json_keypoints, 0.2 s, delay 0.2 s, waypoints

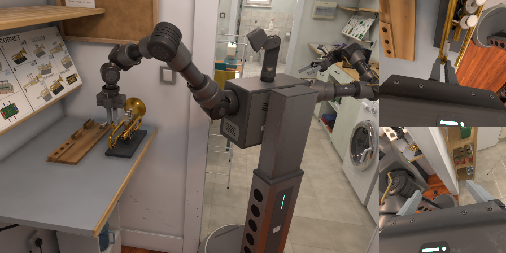R 196 -429 301, 32 81 -49, 87 -46 -18, 110. L 245 655 172, 2 1 -100, -62 -79 -2, 12. Base. Camera -888 944 699, 78 -46 -43, -49 -87 5
{"right": {"points": [157.2, -525.8, 360.0, 139.3, -398.9, 313.2, 252.3, -458.4, 289.1]}, "left": {"points": [242.9, 653.9, 291.9, 235.5, 642.7, 171.6, 254.9, 667.5, 172.2]}, "base": [0.0, 0.0, 0.000]}

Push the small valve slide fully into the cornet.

{"right": {"points": [157.5, -525.3, 360.3, 139.8, -398.3, 313.4, 252.8, -457.9, 289.4]}, "left": {"points": [221.3, 637.4, 233.3, 215.9, 629.8, 113.2, 228.2, 645.6, 113.3]}}
